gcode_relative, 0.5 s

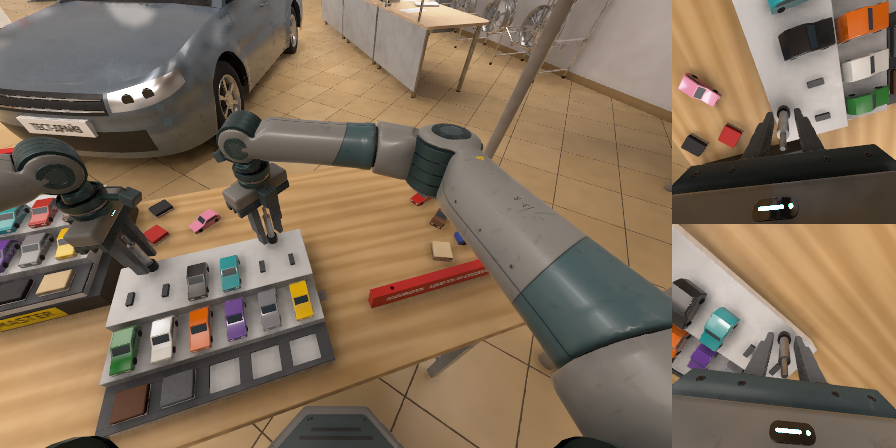R 549 165 99, 0 0 -100, 76 -65 0, 38. L 466 435 99, 1 0 -100, -99 -15 0, 38. Base. Head 0 48. Camera 134 3 596, 67 0 -75, 0 -100 0

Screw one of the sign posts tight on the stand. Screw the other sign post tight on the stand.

T1 G91 G1 X0.0 Y-0.1 Z-4.3 A0.0 B0.2 C56.0 S38.0
T2 G91 G1 X0.2 Y-0.1 Z-4.2 A0.0 B0.3 C55.9 S38.0
